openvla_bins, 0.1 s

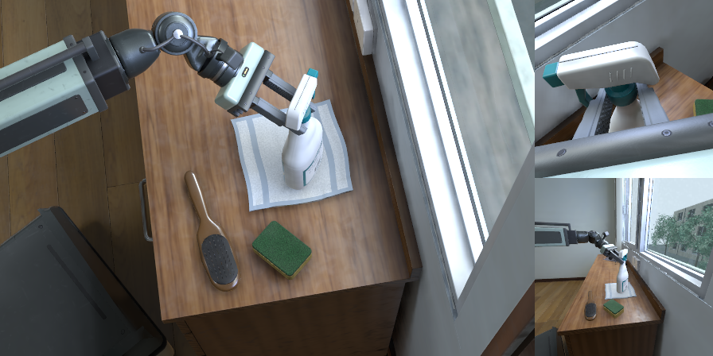R 59 -101 1492, 81 50 30, -41 85 -33, 33. Camera 1557, -7 -40 -92

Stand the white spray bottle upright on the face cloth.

123 121 131 129 131 134 41
